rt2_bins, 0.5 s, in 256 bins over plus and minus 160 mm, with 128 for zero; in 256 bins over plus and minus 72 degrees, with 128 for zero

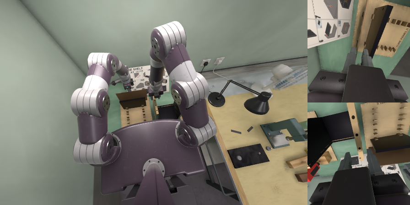R 365 -88 1114, 1 0 -100, 0 100 0, 40. L 509 97 1051, 1 0 -100, -100 0 -1, 19. Base. Camera 3 -11 1840, 41 -7 -91, -18 -98 0

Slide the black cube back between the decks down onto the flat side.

0 128 128 128 128 128 128 146 130 126 94 128 128 127 204 128 128 128
